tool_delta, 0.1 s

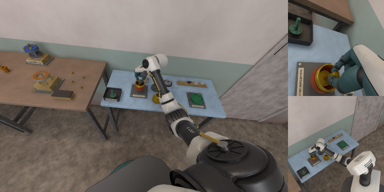R 13 544 542, 0 100 0, -82 0 57, 1, tips 17 34 124, 17 55 125, 6 45 63, -10 43 55, -22 42 50. Base. Head -30 45. Camera 656, 6 80 60, 100 -8 0

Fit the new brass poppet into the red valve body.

R500500500500500500499t500502499i500498499m500500500r500500500l501500500 B500500500
